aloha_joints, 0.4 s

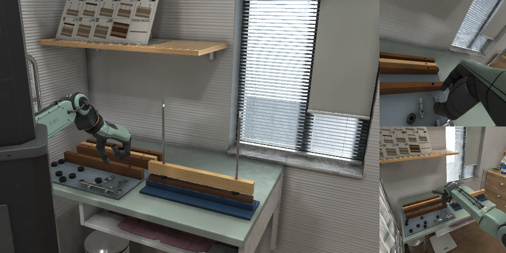R joints 38 -9 106 -19 -59 50, 421 -315 847, 23 -1 -97, 18 -98 5, 19, tips 20 29 149, 20 83 150, 8 52 89, -13 48 80. Torso joints 751. Base. Camera -745 -152 1342, 89 -33 -31, -34 -94 1
[0.671, -0.160, 1.847, -0.340, -1.037, 0.870, 0.17, 0.020, 0.029, 0.149, 0.020, 0.083, 0.150, 0.008, 0.052, 0.089, -0.013, 0.048, 0.080, 0.751, 0.000, 0.000, 0.000]

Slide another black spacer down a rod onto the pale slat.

[0.378, -0.062, 1.662, -0.566, -1.122, 1.411, 0.17, 0.020, 0.029, 0.149, 0.020, 0.082, 0.150, 0.008, 0.052, 0.089, -0.014, 0.048, 0.080, 0.751, 0.000, 0.000, 0.000]
